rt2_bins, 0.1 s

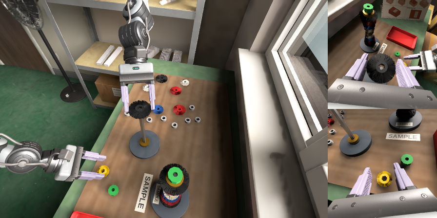R 250 -159 59, 66 38 -65, 50 -86 0, 53. L 340 -5 255, 38 -67 -64, -87 -49 0, 65. Base. Camera 516 -263 615, -23 60 -77, 92 38 2

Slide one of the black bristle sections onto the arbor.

0 128 128 128 128 128 128 112 128 128 123 128 128 128 103 128 128 128
